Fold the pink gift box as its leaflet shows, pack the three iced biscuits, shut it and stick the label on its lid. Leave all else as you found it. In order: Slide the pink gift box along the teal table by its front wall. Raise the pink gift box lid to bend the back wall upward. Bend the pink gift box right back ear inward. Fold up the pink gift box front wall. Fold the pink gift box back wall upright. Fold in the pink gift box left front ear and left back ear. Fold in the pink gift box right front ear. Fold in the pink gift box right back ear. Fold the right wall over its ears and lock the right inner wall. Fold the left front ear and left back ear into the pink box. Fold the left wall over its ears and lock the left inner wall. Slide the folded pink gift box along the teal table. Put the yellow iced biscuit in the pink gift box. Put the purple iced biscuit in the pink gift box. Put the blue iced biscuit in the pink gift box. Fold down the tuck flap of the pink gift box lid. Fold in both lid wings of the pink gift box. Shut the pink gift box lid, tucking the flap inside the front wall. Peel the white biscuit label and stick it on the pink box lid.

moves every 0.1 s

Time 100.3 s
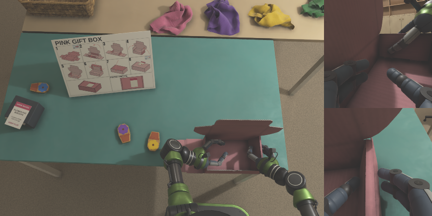C569 R608817324499567575600503498028t500464646i512507647m488511647e633739208 L566810321590522538534521408028t500523645i512478646m488477647e518741249

R501498501500500504500t500501500i500496500m500495500
R500499501500500504500m500495500 Lm500501499
Rt500506499i500495498m500496498
Rt500519495i500487493m500489494
R500500501t500531490i500479488m500481489
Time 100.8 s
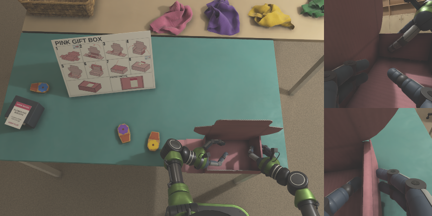C569 R608817324497567575600507498016t500471644i512504646m488505645e632739207 L566810321590522538533521408029t500523645i512478646m488478647e518741249

Rt500530489i500477487m500479488
Ri500475486m500476487
Rt500517493i500475487m500477488
Lm500501500
Rt500518493i500476486
Rm500478487
